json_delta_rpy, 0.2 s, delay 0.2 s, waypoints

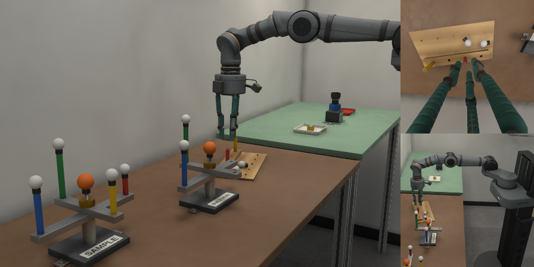R 666 -188 912, 0 5 -100, -60 80 4, 32. Base. Camera 327 1143 1253, 30 -92 -24, -95 -31 0

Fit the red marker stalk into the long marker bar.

{"arm": {"position": {"x": 5.3, "y": -6.5, "z": -15.3}, "rotation": {"roll": -2.2, "pitch": 0.0, "yaw": 1.7}}, "base": {"forward": -0.3, "left": 0.1, "turn_left": 0.0}}
